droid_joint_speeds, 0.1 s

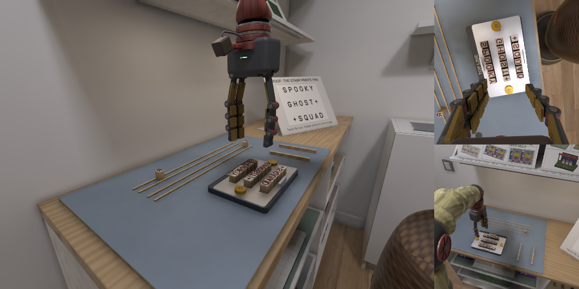R joints -36 -9 24 104 0 62 112, 390 264 149, 0 -1 -100, -97 -25 0, 70. Torso joints 91. Camera 68 533 261, 83 -47 -31, -50 -86 -3

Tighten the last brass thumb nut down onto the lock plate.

done
